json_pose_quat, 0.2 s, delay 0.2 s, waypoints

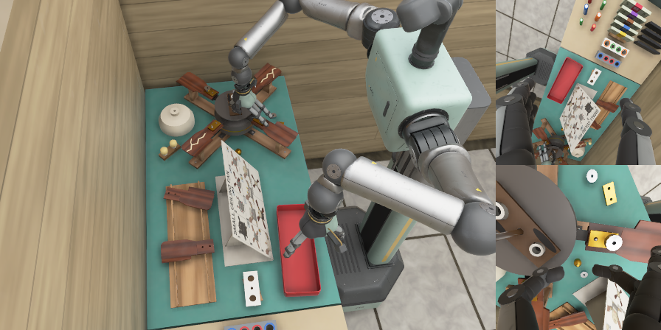R 493 -343 166, -7 1 -100, -84 54 6, 38, tips 0 -29 129, 23 102 129, 0 27 131, -23 103 129. L 407 381 499, 0 0 -100, 94 35 0, 126, tips 0 76 145, 23 -74 147, 0 -74 147, -23 -74 147. Base. Camera 632 833 1565, -7 -55 -83, -99 13 0
{"right": {"position": [0.493, -0.343, 0.166], "rotation": [0.028, 0.481, -0.876, -0.019], "gripper": 0.038, "thumb": [0.000, -0.029, 0.129], "index": [0.023, 0.102, 0.129], "middle": [0.000, 0.027, 0.131], "ring": [-0.023, 0.103, 0.129]}, "left": {"position": [0.407, 0.381, 0.499], "rotation": [0.001, -0.572, -0.821, 0.000], "gripper": 0.126, "thumb": [0.000, 0.076, 0.145], "index": [0.023, -0.074, 0.147], "middle": [0.000, -0.074, 0.147], "ring": [-0.023, -0.074, 0.147]}, "base": [0.000, 0.000, 0.000]}

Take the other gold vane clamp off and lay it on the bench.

{"right": {"position": [0.597, -0.342, 0.163], "rotation": [0.012, 0.407, -0.913, -0.007]}, "left": {"rotation": [0.001, -0.573, -0.819, 0.000]}, "base": [0.000, 0.000, 0.001]}
